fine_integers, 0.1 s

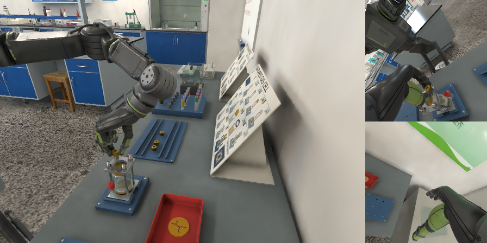R 502 -149 423, 0 0 -100, 100 0 0, 96, tips 15 -12 123, 21 106 124, 4 106 125, -13 107 122, -28 104 102. L 436 274 134, -3 -14 -99, 92 37 -8, 10, tips 15 -33 124, 23 -59 126, 6 -59 125, -10 -43 56, -22 -41 51. Base. Camera 787 -55 467, -38 79 -48, 90 44 1
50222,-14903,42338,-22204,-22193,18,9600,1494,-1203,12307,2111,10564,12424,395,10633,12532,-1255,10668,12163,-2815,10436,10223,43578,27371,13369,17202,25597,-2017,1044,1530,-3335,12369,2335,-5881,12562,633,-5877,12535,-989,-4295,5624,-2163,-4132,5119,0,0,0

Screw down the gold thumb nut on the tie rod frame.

50197,-14861,42299,-22194,-22189,28,9600,1492,-1200,12307,2112,10562,12425,393,10631,12533,-1256,10666,12164,-2815,10434,10224,43620,27316,13452,19921,23838,-2140,0,1530,-3835,12269,2335,-5481,12462,633,-5577,12435,-1000,-4324,5612,-2097,-4045,5196,3,-10,-4
